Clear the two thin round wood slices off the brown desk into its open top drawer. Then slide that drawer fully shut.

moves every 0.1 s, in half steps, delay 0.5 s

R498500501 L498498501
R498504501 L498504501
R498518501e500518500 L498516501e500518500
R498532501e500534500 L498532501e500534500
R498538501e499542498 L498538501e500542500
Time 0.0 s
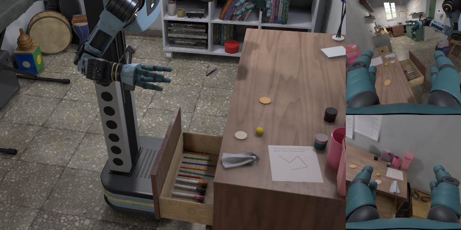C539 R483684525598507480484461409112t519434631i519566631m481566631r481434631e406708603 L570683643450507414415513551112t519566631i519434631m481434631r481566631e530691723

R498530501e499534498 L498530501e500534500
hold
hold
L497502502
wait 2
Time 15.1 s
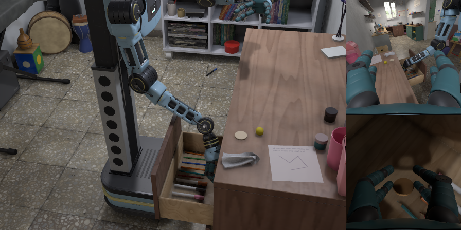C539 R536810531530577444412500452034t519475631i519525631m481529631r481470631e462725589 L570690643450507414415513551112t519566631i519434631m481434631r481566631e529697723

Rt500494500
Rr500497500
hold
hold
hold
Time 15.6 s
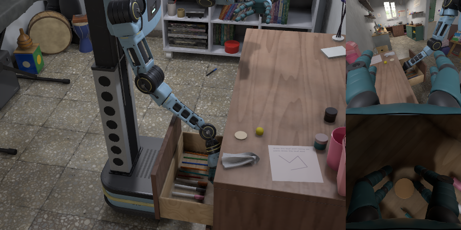C539 R538814531532578445413500450048t519468631i519532631m481532631r481468631e466724587 L570690643450507414415513551112t519566631i519434631m481434631r481566631e529697723

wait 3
R494478502499502498500
R485456503500506500500
R462442504500516500500
R441438506500528500500
R421444507500540500500e440512550
R408446506500548500500e446508553
R403440507497552499500e451504557
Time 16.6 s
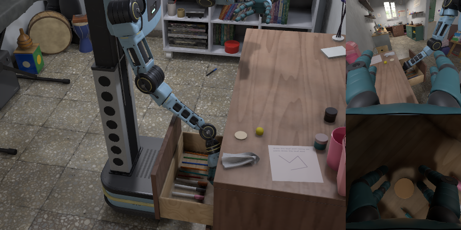C539 R538812531531577445413500451056t519464631i519536631m481536631r481464631e463725588 L571690643450507414415513551112t519566631i519434631m481434631r481566631e529697723

R406430510496552501500e457500562
R421406515491546501500e464496565
R438382520488538501500e464494551
R460364522486528500500e466494535
R478356524484520501500e472494523
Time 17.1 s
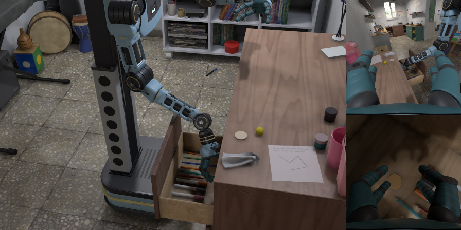C539 R523800532517578440404501473057t519464631i519537631m481536631r481464631e451727598 L570690643450507414415513551112t519566631i519434631m481434631r481566631e529697723

R491352526481514501500e476498504
R498350526481508501500e486500500
R503350527481502501500e491500501
R508354526480496499500e498500504
R517362522479484497500e493498500
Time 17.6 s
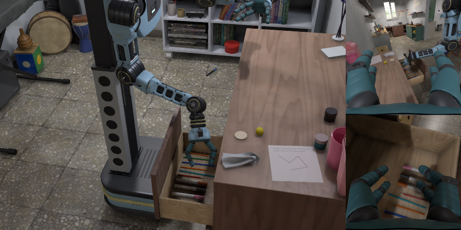C539 R512781535504574433400501496057t519464631i519537631m481536631r481464631e443726608 L570690643450507414415513551112t519566631i519434631m481434631r481566631e529697723

R524378518479472494500e486500490
R531406510481462493500e475498488
R535436505484454494500e468498485
R538462499486452493500
R538480496487450494500
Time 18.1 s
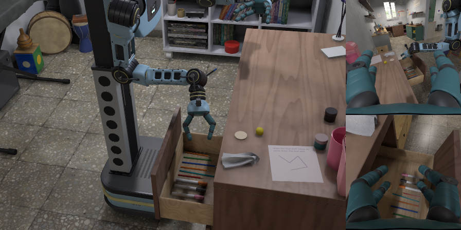C539 R513752540502566424400501498057t519464631i519537631m481536631r481464631e440726608 L570690643450507414415513551112t519566631i519434631m481434631r481566631e530697723

R537488494488448493500
R537492494490448492500
R537492494490448492500e451490434
R539492493490448492500
R538494492491448494500
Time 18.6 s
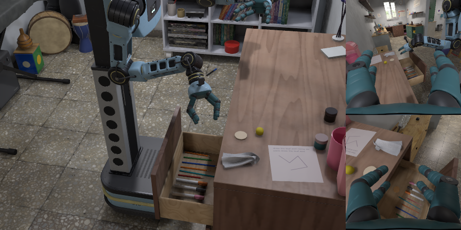C539 R520737542525556421404503471057t519464631i519537631m481536631r481464631e434726605 L570690643450507414415513551112t519566631i519434631m481434631r481566631e529697723

R538492492491446494500
R536494493491446494500
R538494492491448494500
R540498492490448492500e474462397
R545506489489450488500
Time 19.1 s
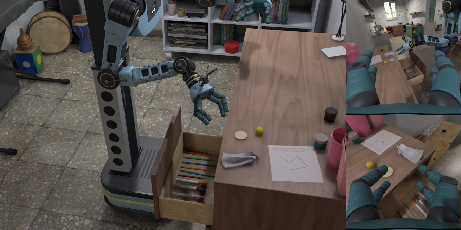C539 R528735541553549431420504441057t519464631i519537631m481536631r481464631e425724593 L570690643450507414415513551112t519566631i519434631m481434631r481566631e529697723

R554532483485458481500
R559558477484468472500
R555572478483480471500
R544568483487490473500
R529548493
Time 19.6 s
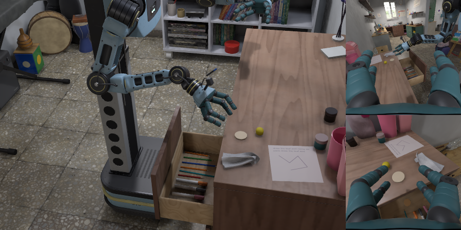C539 R537734539576543451445502416057t519464631i519537631m481536631r481464631e420718575 L570690643450507414415513551112t519566631i519434631m481434631r481566631e529697723

R513526498496498491500
hold
hold
hold
hold
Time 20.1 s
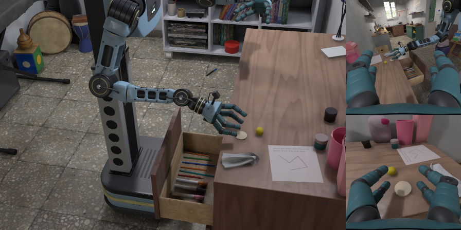C539 R548744535589525462460500408057t519464631i519537631m481536631r481464631e426722578 L570690643450507414415513551112t519566631i519434631m481434631r481566631e529697723

R498500501
R498502501
R498504501
R500506500
R500506500
R500510500
R498512501
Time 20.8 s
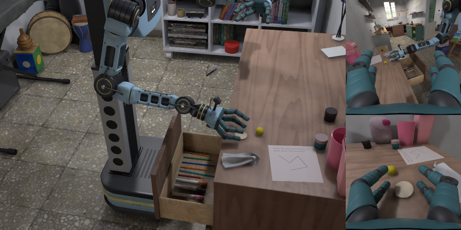C539 R549746535590522462461500408057t519464631i519537631m481536631r481464631e427723579 L570690643450507414415513551112t519566631i519434631m481434631r481566631e529697723

R498514501
R498514501
R498514501
R497514499
R497498499
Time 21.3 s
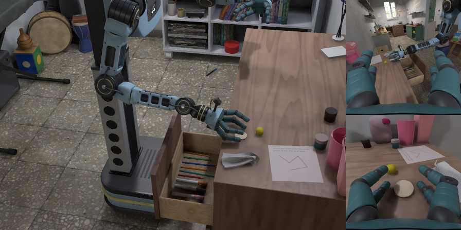C539 R549748535590522462461500408057t519464631i519537631m481536631r481464631e428723580 L570690643450507414415513551112t519566631i519434631m481434631r481566631e529697723

hold
hold
hold
hold
R498500501
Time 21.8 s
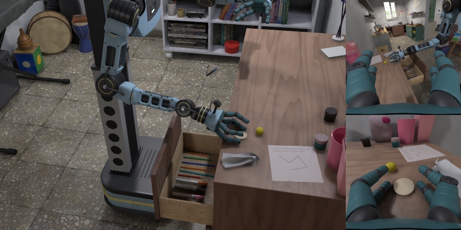C539 R549749535590521462461500408057t519464631i519537631m481537631r481464631e429723581 L570689643450507414415513551112t519566631i519434631m481434631r481566631e530697723

Rt500511500i500489500m500489500r500511500
R498502501t500512500i500488500m500488500r500512500
Rt500512500i500488500m500488500r500512500
R498504501t500512500i500488500m500488500r500512500
Rt500501499i500499499m500497499r500503499
Ri500501500
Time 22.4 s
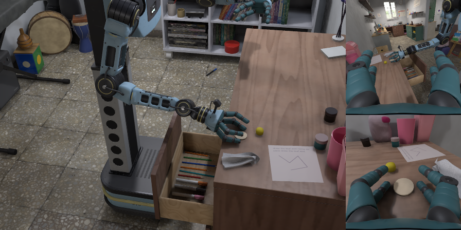C539 R549749535590522462461500408054t519465631i519535631m481535631r481464631e429723581 L570690643450507414415513551112t519566631i519434631m481434631r481566631e529697723

R499506498
Rt500498500
R497506499
hold
R497504499
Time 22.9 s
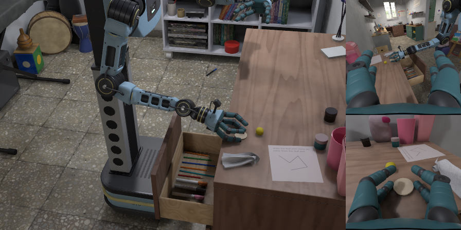C539 R549749535590522462461500408030t519477631i519524631m481530632r481471632e429723581 L570690643450507414415513551112t519566631i519434631m481434631r481566631e530697723

R497498499
R497488499
R497476499
R498454501
R498428501
R499424503
R499444503
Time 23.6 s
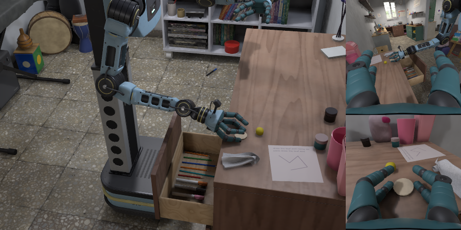C539 R549749535590522462461500408033t519475631i519525631m481529631r481471631e429723581 L570690643450507414415513551112t519566631i519434631m481434631r481566631e530697723

R498470501
R498488501
hold
hold
hold
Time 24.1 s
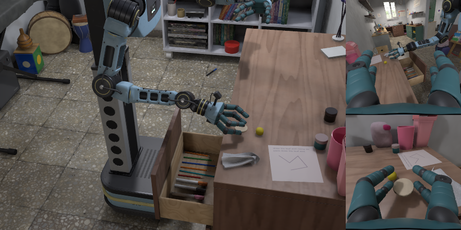C539 R549738535590523462461500408033t519475631i519525631m481529631r481471631e426721576 L570690643450507414415513551112t519566631i519434631m481434631r481566631e529697723

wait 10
R478484507505500511500
R458470513509502521500e460462447
R437458521514508532500e448454444
R426458523518516534500e454460461
R427470517517526529500e471486500
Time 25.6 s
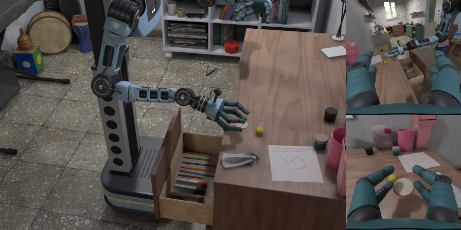C539 R549737535590522462461500408033t519475631i519525631m481529631r481471631e426721575 L570690643450507414415513551112t519566631i519434631m481434631r481566631e529697723

R435484507514536522500e490512536
R445498496512544514500e508532562
R453504491510550508500e520538573
R456508488509552506500
R457510486509554506500
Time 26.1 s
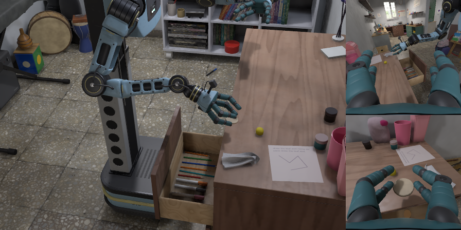C539 R539731538582540459455501411034t519475631i519525631m481529631r481471631e417714568 L570690643450507414415513551112t519566631i519434631m481434631r481566631e529697723

R457510486509552506500
R456512488508552504500
R456512488508552504500e544524555
R458512487508554504500e548520547
R457510486507554507500e553518539
